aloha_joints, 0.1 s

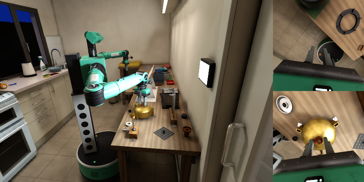R joints 123 96 -123 131 87 -93 -2, 369 -452 101, 0 -1 -100, 61 -79 1, 34. L joints 110 83 -100 125 -82 97 -129, 422 416 178, 0 0 -100, 15 -99 -1, 26. Torso joints 619. Base. Camera 108 -1357 566, 22 91 -36, 97 -25 -5
[1.925, 1.453, -1.742, 2.177, -1.436, 1.700, -2.258, 0.23, 2.153, 1.675, -2.146, 2.280, 1.524, -1.616, -0.039, 0.31, 0.619, 0.000, 0.000, 0.000]

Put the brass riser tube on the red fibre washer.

[1.922, 1.447, -1.743, 2.174, -1.437, 1.696, -2.255, 0.23, 2.154, 1.677, -2.143, 2.279, 1.525, -1.620, -0.041, 0.31, 0.619, 0.000, 0.000, 0.000]
